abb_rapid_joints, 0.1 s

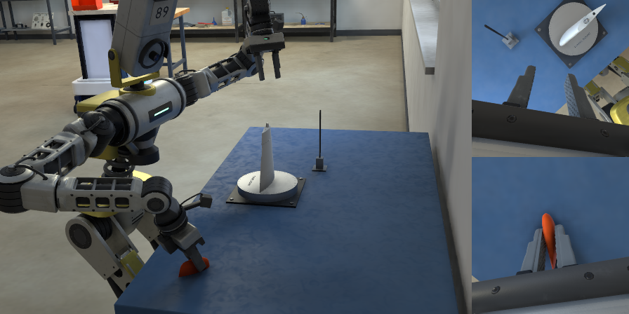R joints 49 85 -56 115 -83 66 -36, 388 -328 21, 19 33 -92, 88 -48 1, 14. L joints 105 69 -52 114 -62 113 12, 328 277 310, 24 -24 -94, -71 -70 0, 41. Torso joints 305. Base. Camera 958 -1252 681, -42 84 -36, 90 43 -5
T_ROB_R: MoveAbsJ [49.2,85.4,-56.3,114.6,-82.8,66.0,-36.2], vmax, fine, tool0;
T_ROB_R: g_MoveTo 14.4;
T_ROB_L: MoveAbsJ [105.2,69.4,-52.2,114.1,-62.0,113.4,11.8], vmax, fine, tool0;
T_ROB_L: g_MoveTo 41.0;
Set_torso [305.3];
Set_base [0.0,0.0,0.0];

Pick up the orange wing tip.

T_ROB_R: MoveAbsJ [49.1,85.6,-56.4,114.7,-82.7,65.9,-36.3], vmax, fine, tool0;
T_ROB_R: g_MoveTo 0.1;
T_ROB_L: MoveAbsJ [118.2,70.8,-64.4,111.0,-60.9,115.3,14.7], vmax, fine, tool0;
